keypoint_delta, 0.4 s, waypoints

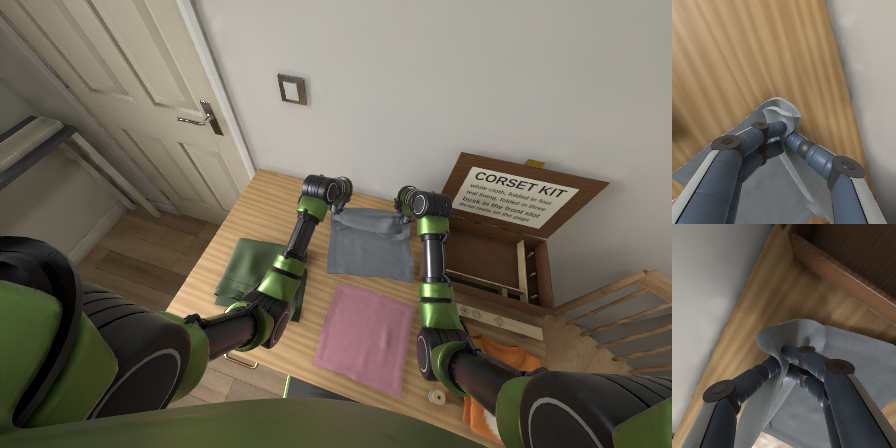R 226 748 502, 2 98 21, 35 19 -92, 0, tips 0 -10 145, 12 5 145, -12 6 147. L 14 741 535, 3 98 21, 71 -17 69, 0, tips 0 10 144, 12 -6 145, -12 -6 144. Base. Head 8 58. Camera 1649, 0 85 53, 100 0 0

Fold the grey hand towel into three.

R496474460503495517503498517t500524486i500483491m500480490 L496474459501495516501497517t500476486i500517492m500515493 B500500500 E499500
